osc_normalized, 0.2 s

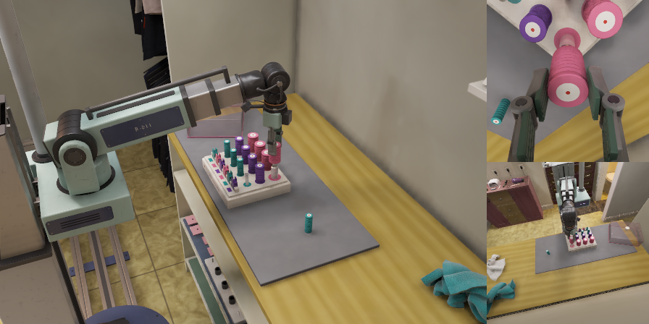R 601 -79 1032, 0 0 -100, 71 71 0, 35. Base. Camera 67 -1230 1854, 29 77 -57, 93 -37 -3

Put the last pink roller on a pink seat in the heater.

[0.000, 0.000, 0.000, 0.000, 0.000, 0.000, 0.44, 0.000, 0.000, 0.000]
